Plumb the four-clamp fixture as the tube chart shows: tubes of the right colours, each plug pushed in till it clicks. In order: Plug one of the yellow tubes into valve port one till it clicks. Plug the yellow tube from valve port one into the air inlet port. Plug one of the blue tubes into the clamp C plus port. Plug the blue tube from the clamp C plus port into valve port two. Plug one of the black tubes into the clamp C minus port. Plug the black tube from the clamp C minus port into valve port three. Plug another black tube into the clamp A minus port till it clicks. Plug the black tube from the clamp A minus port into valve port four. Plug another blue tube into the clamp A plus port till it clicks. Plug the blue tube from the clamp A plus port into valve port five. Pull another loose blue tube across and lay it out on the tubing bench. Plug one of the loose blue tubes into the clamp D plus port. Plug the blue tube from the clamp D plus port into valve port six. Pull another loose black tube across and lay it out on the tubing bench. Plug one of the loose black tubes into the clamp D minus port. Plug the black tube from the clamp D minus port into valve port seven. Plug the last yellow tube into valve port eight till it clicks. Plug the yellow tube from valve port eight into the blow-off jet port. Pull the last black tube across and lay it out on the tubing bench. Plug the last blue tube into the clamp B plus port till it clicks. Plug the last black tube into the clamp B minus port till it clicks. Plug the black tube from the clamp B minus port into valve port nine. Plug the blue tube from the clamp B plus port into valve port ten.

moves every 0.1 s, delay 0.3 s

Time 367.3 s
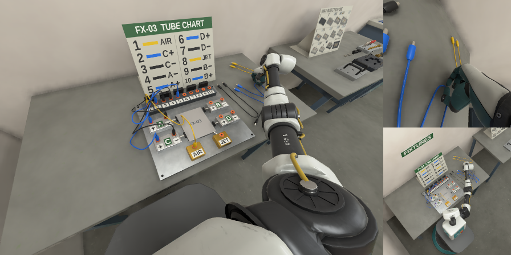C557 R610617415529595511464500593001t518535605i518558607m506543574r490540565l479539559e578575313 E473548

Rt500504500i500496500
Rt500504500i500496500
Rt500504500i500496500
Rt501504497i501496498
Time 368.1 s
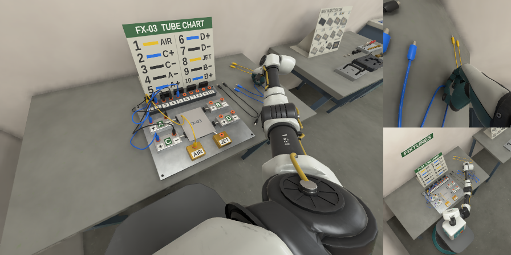C557 R610617415529595511464500593000t517539607i519553608m507543574r490540566l478539559e578575313 E473548

R500495497m500500497r500500497
R500490497m500500497l500500498
R499485497t503520486i504482487m500500497r500500497l500500498
R499482497t502516490i503486490m500500497l500500498
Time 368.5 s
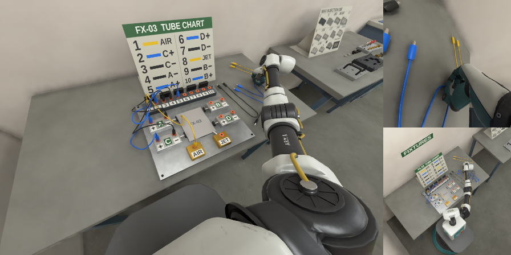C557 R610617415529595511464500593000t517539607i519552608m507543570r490540562l479540556e578575313 E473548

R499482498t502512492i502489492m500500497r500501497l500501498
R499487498m500500497r500501497l500501498
Rt502513492i502489492m500500497
Rm500501498r499501499l500501499
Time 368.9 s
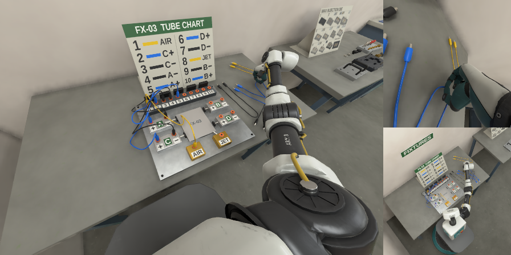C557 R610612415529595511465500593000t517539607i519552609m507544566r490540558l479540553e578574313 E473548

Rl500501499
R499497497m500501499r499502499
hold
hold
R501486494499500501500
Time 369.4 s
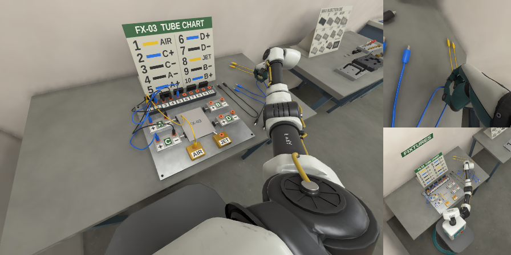C557 R610611415529595511464500593000t517539607i519552609m507544563r490542556l478542551e579573313 E473548

R502471491498499501500
R504453487498499502500t502514491i502488491
R505444484498499502500t502513492i502489492
R506436482499499502500t502514491i502488491
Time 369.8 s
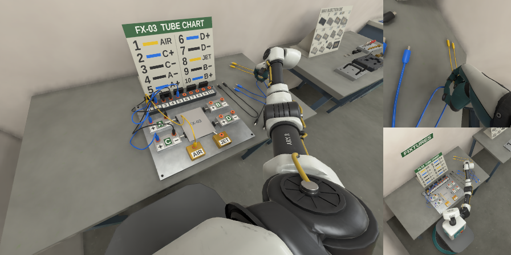C557 R610607414528595510464501593000t517539607i519552609m507545562r490543556l478542551e580572313 E473548

R505434482501499502500t502516490i503486490
R504432484504499501500t503518488i504484488
R502431487507500501500t503520486i504482486
R498431491511503501500i504483487
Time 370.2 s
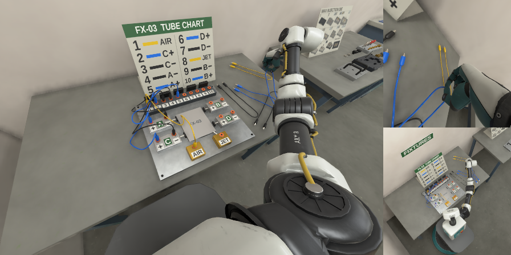C557 R612588409526596509463502593000t517539607i519552609m507545562r490543556l478542551e584566313 E473548

R495431495514506503500t502515490i503487490m500501499r500501499
R491432501518509505500t502513492i502489492
R487434505520512508500
R480443510520513513500t502514491i502488491m500500501
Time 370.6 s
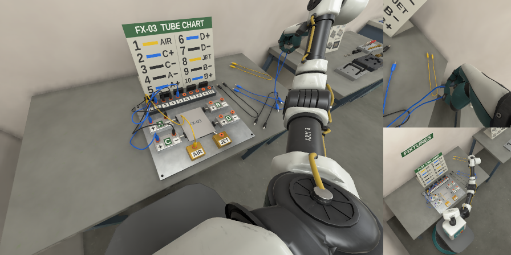C557 R613557405525595520465490593000t517539607i519552609m507545562r490543556l478542551e587557313 E473548

R475455515519514518500
R470470519515514523500t502516490i502486490
R468483521510513526500t502514491i502488491
R466493522507513528500t502516490i502486490
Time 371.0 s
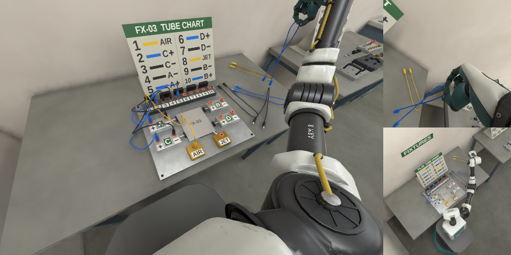C557 R607533409516590541484461591000t518539607i520552609m507546562r490544555l478542550e583555316 E473548

R465497523506512529500t503518488i504484488
R465499522505511529500t503520486i504482486
R466499522504511529500t504522484i505480484
R466499521504511529500t504524482i505479482
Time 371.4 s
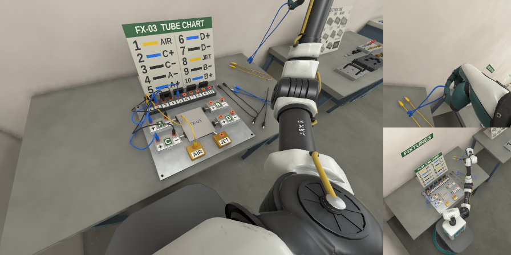C557 R593527419493585553519449584000t517539607i519552609m507546562r490544555l478542550e574556320 E473548

R466500521503511529500t504522484i505480483
R467501520502511530500t504524482i505479481
R468502519502511530500t504520486i505482485
R470507518501511530500t503516489i503485489m500500499l500501499
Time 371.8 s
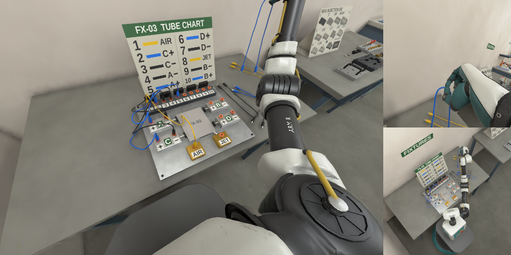C557 R580527428471575559547457577000t517540607i519552609m507546562r490544555l478542550e566556323 E473548

R474515515498512528500t502512492i502488492
R484528507493514524500
R496541498488516519500l500499501
R512549487484516510500t502514491i502487490m500500501r500500501
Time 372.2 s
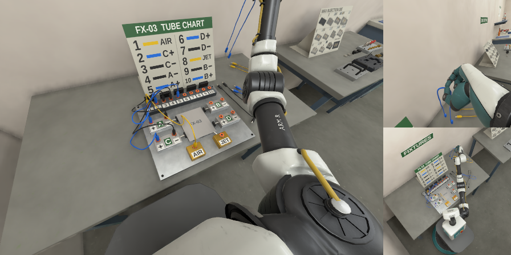C557 R565529438451555568574485566000t517540607i519552609m507546562r490544555l478542550e554556326 E473548

R525548477482515502500
R533545471481513497500t502516490i502485489
R535544469480511494500t503518488i503483487l501500500
R537542468480509493500t504520486i504482485
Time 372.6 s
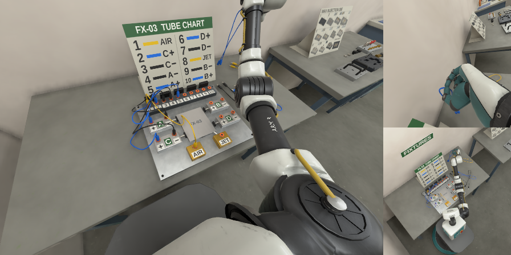C557 R564544438452554569586511551000t517540607i520552609m507546562r490544555l477542550e552562325 E473548

R537541468480508492500t504522484i504480483
R538541467480508493500t505524482i505478481
R537541467480509493500
R537540467481509493500
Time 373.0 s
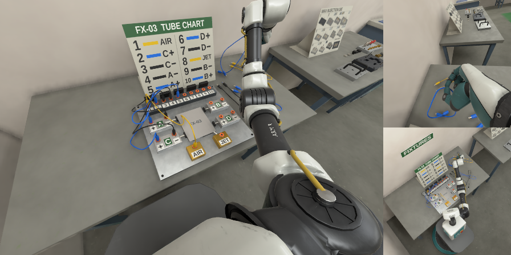C557 R579564426467574559593517532000t517540607i519552609m507546563r490544556l478542551e559569322 E473548

R537540467482509494500
R538541466482508494500t505522483i505480483
R538540466483508494500t504518487i504483487m500500499r500500499
R538540466484508494500t503514491i503487490l500501499
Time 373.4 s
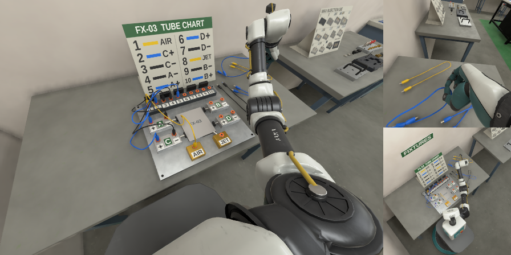C557 R595582412481590539598514515000t517540607i519552609m507546563r490544556l478542551e566574318 E473548

R537539466486507495500t503512492i503488491
R534536469488506495500
R529531473490505496500m500500501l501499501
R522524479492504496500
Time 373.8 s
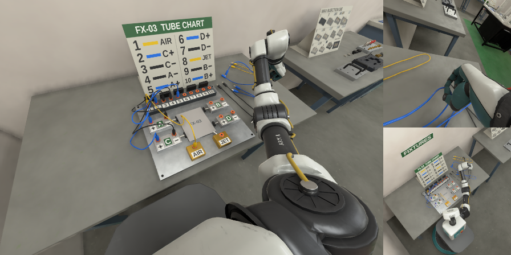C557 R611600398492598518600508501000t516540607i519552609m507546562r490544555l478542550e573578314 E473548

R516516484494503497500
R509509489496502498500
R504503494
R501500497
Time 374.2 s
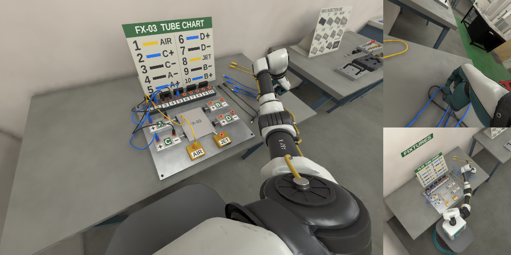C557 R623614387498600504600502493000t516540607i519552609m507545562r490544555l478542550e578582309 E473548

hold
hold
hold
hold
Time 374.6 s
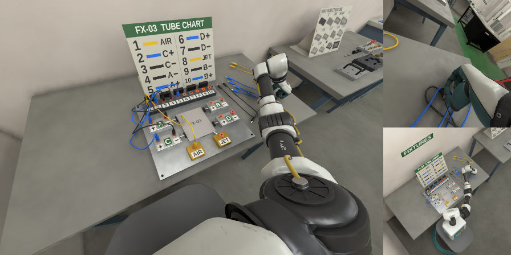C557 R626617385500600500600500491000t516540607i519552609m507546562r490544555l478542551e578582309 E473548

hold
R499499497t502510495i502491494m500499501r500499501l500500501
R499500497t500495504i499506503m500500502r500500503l501498502
Rt499477509i497525508m500497507r500498508l501498505
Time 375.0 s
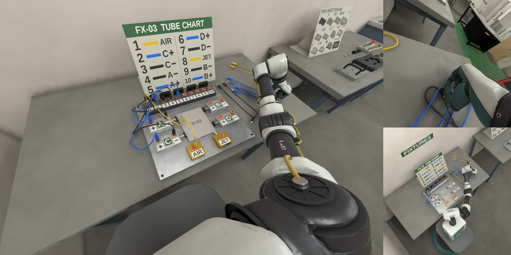C557 R626617385500600500600500491000t516540607i519552609m507546562r490544555l478542551e578582309 E473548

Rt498473508i496532508m499499510r500498506l501498508
R499498498t498473506i497530506
R499501498t498479502i498523502m500501505r500500502
R499501499t499483500i499517500m500500502r500500502
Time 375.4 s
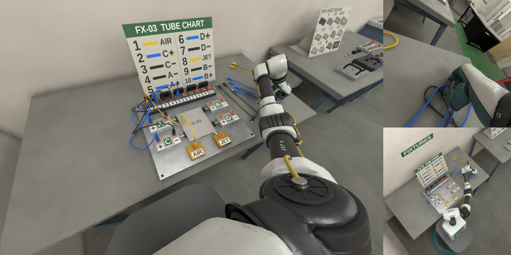C557 R626616385500600501600500491008t516530613i517563614m507543567r490542560l479540554e579582309 E473548

R499500498t499487500r500500502
R498497498t499491500
R498494498t500495500i500501500r500499501
R498490498t501498500i500494501r500499501
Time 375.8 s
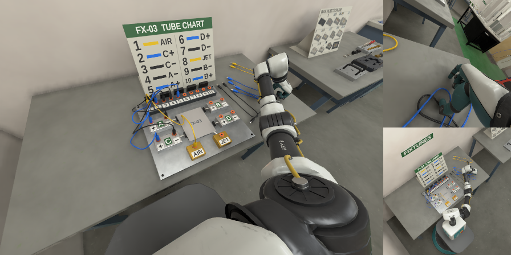C557 R627616385500600501600500491046t513506615i515591617m506544574r490541564l479539559e579582309 E473548

R499487498t501505501i500491501
R500486498t501508501r500500501
R500486498t501507500
R500484498t501504500
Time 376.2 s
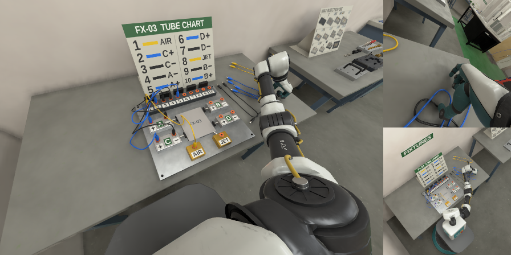C557 R626614385500600500600500491053t513500616i515593617m506543574r490540565l479539559e579581309 E473548

R499483498i500499500
R499481498
R499480498
R500482498
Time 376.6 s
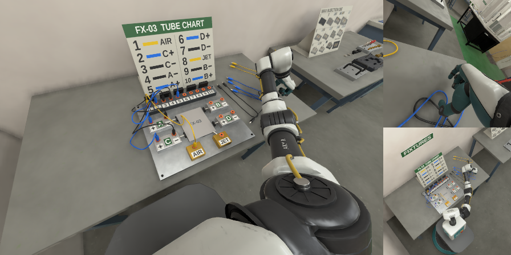C557 R626609385500600500600500491041t515508616i515586618m506543574r490540566l479539559e579580310 E473548

R499485498
R499489497
R499493498
R500496498
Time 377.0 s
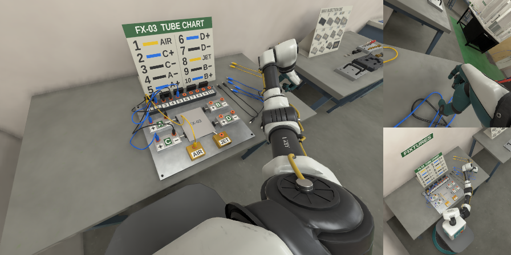C557 R626602385500600500600500491040t515509617i515585618m506543574r490540566l479539559e579577311 E473548

hold
hold
R499485498502501500500t501509491i502488490
R498472498503500500500t502512490
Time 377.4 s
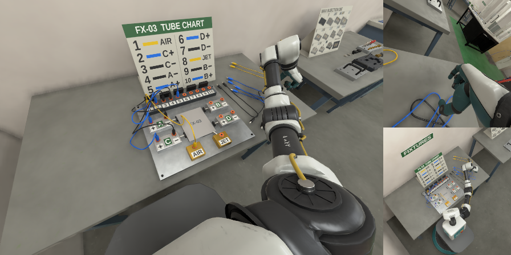C557 R626600385500600500600500491040t515509617i515585618m506543574r490540566l479539559e579576312 E473548

R497467498500491502500t501510491i501490492
R495471498496481505500t501507497i501494498
R494475499494474507500t501509499i501495500
R494479500493472508500i501495500
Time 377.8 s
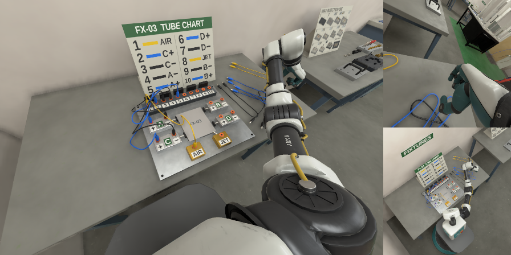C557 R625592385499600502600501495023t517520607i517573608m506543574r490540566l479539559e580574312 E473548

R493482500494471508500t500502499i500498499
R492484499495470508500t500503497i501490496m500500498r500500498l500500499
R491486499495469507500t500499500i500498500m500500501r499500500l500500501
R491489499496469506500t500501501i500500501m500500501r500500501l500500501
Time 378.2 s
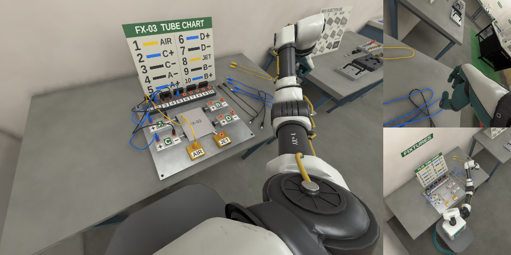C557 R623583385490599490594513533013t517528606i517567608m506543574r490540566l479539559e584569312 E473548

R490492500497469505500t501507499i501495499m500500499r500500499l500500499
R489494500498469504500t500500501i500500501m500501500r501500500l501500500
R489495500498469504500t500499500i499501500
R489496499499468503500t500497501i499504501m500500501r500500501l500500501
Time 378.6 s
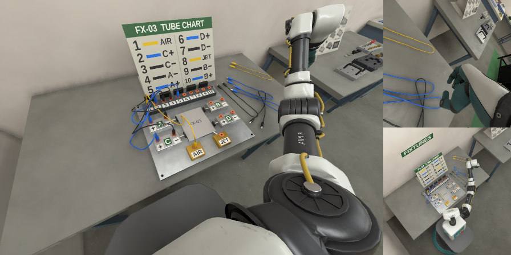C557 R620580385488597480573522564011t517528606i518565607m506543574r490540566l479539560e587566311 E473548

R489497499500468503500
R489498499501469502500
R488498500502469502500
R488498499502469502500
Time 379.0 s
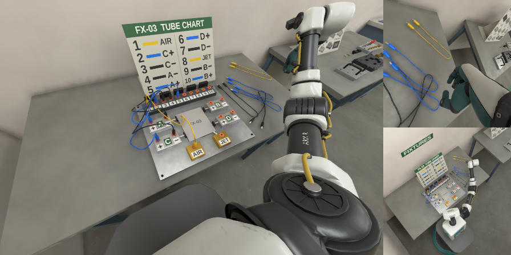C557 R615579385495596473532527591010t518529606i518565607m506544574r490540566l479539560e590564309 E473548

R487498499503469502500
R487498499505469502500
R488498499506469502500
R488498498506469502500
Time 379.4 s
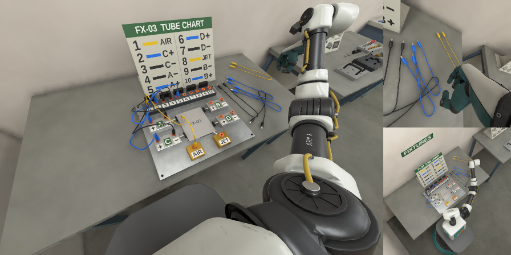C557 R611579386503597474494526596010t518529606i518565607m506543574r490540566l479539560e592563308 E473548

R487498499507469502500
R487498499508470501500
R488498498510470501500
R488498498511470502500
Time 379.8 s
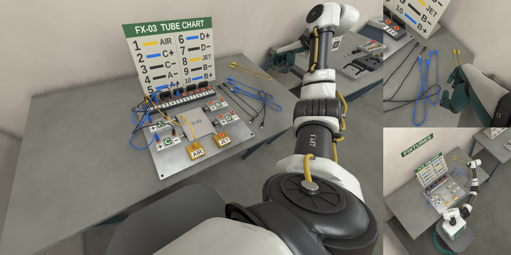C557 R606579387510598485452518586010t518529606i518565607m506543574r490540566l479539560e594562306 E473548

R488498498511471502500
R487498498512471502500
R487499498513471501500
R488499497514472502500
